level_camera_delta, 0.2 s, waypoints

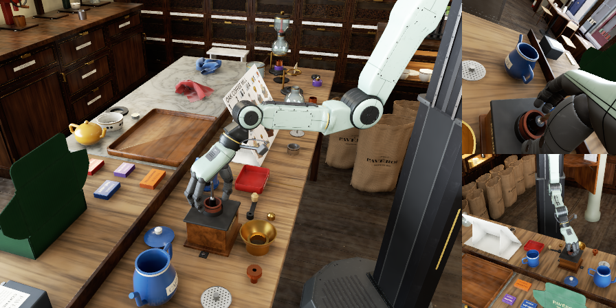R -53 680 872, 0 100 0, -86 0 -50, 62, tips 20 16 149, 31 97 150, 8 97 150, -13 48 80. Base. Camera 817, 0 52 86, 100 0 0

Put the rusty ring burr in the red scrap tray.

R499505500501501500501t500500500i500500500m500500500r500500500 B500500500
